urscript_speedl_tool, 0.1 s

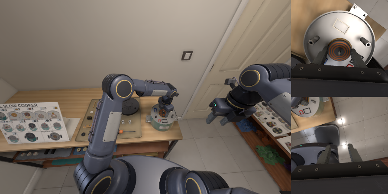R 295 370 200, 0 100 0, 99 0 -11, 48. L 134 608 405, 0 100 0, 47 0 -88, 63. Base. Camera 1592, 0 74 68, 100 0 0

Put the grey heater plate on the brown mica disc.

speedl(in_tool([0.000, 0.000, 0.000, 0.00, 0.00, 0.00]), a=5) # right
rq_move(145) # right
speedl(in_tool([0.004, -0.005, -0.001, 0.07, 0.02, 0.00]), a=5) # left
rq_move(136) # left
set_base([0.000, 0.000, 0.00])
